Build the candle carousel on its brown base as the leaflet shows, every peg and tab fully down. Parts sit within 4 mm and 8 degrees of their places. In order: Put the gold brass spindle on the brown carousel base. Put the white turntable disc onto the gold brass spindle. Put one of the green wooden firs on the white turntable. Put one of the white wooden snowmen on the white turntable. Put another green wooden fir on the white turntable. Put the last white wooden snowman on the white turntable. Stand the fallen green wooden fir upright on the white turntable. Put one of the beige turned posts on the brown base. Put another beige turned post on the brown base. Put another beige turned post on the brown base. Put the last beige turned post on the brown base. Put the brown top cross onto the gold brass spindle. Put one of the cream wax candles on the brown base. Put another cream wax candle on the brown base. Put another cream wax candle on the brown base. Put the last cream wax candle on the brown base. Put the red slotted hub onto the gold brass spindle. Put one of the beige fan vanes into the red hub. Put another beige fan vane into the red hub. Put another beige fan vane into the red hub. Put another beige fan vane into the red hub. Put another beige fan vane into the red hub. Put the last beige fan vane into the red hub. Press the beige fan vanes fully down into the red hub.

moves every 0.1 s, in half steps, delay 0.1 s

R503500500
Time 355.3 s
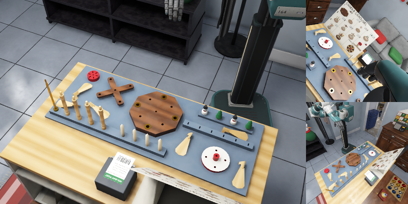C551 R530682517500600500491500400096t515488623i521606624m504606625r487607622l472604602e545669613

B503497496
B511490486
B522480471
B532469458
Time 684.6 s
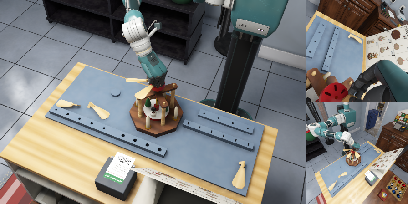C551 R508723458496600504572506431000t515538624i523552625m506553625r490543556l478542551e488677551

R495502510483498483500t502514495
R495504510484498485500t503516494i498491496m499492496
R497506508484498485500t503518493i498490496m499491496
R497506508485498486500t503519492i498489495m499490495
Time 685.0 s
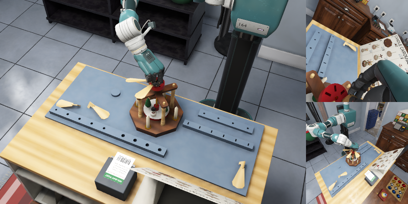C551 R507722459506600493573490433000t515539624i523552625m506553625r490543556l478542551e488680557

R503500500503500503500t503519493
hold
hold
hold
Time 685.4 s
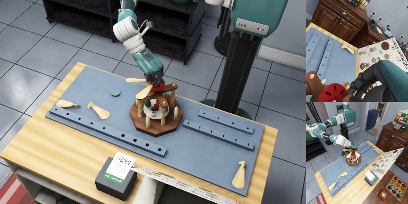C551 R507722459508599491573488433000t514539624i525551625m506553625r490543556l478542551e488681557

R503496503
hold
Rt504516494i497492497m499491496
Rt503513495i497494497m500493496
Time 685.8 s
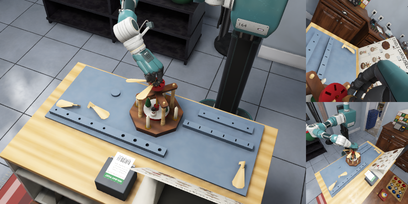C551 R507722459508599491573488433000t514539624i525551625m506553625r490543556l478542551e488681558

hold
Ri497493497
R506494500502500506500
R507488499509498513500
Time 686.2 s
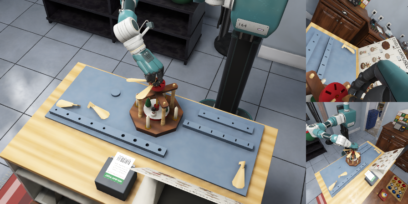C551 R507722459508599491573488433000t515539624i524552625m507553625r490543556l478542551e488681558

R510488496514496519500
R513494494517496525500
R513498494518496530500
R512498495518496530500
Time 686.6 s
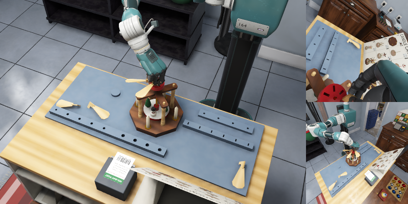C551 R508721459496600499575503434000t515539624i523553625m507553625r490543556l478542551e488678552

R509496498511496519500
R506498500505498509500
R503498503501500502500
hold
